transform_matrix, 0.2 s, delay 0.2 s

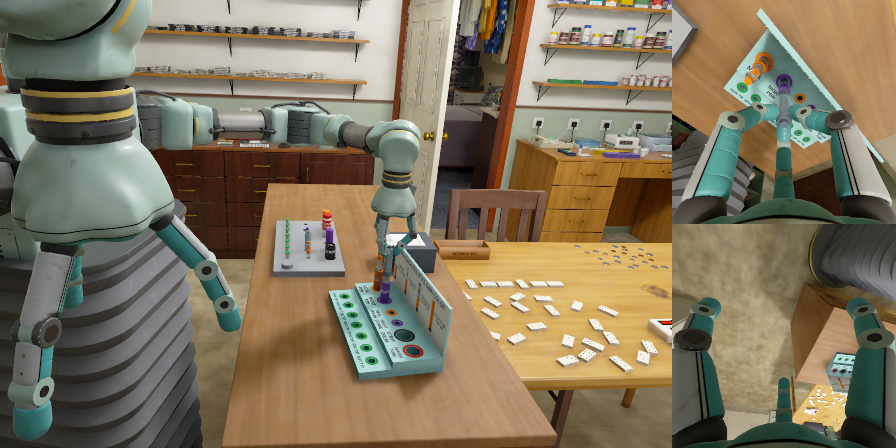R 379 -359 381, 0 0 -100, 0 100 0, 142, tips 0 -82 147, 71 41 147, -71 41 147. L 560 314 164, 0 0 -100, 99 12 0, 12, tips 0 14 145, 12 -7 145, -12 -7 145. Base. Camera 579 -617 592, -14 92 -37, 98 17 4
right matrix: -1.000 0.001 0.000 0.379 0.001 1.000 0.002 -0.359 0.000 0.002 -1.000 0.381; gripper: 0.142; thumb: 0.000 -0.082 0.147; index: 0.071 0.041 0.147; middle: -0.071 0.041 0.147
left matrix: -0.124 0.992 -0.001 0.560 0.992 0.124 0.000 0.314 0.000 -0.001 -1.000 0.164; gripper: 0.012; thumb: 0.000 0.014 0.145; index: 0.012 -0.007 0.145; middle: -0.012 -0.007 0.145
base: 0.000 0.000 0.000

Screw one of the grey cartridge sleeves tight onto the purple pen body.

right matrix: -1.000 0.001 0.000 0.379 0.001 1.000 0.001 -0.359 0.000 0.001 -1.000 0.381
left matrix: -0.124 0.992 0.000 0.560 0.992 0.124 0.000 0.314 0.000 0.000 -1.000 0.153; gripper: 0.000; thumb: 0.000 0.002 0.139; index: -0.003 0.003 0.136; middle: 0.004 0.001 0.135
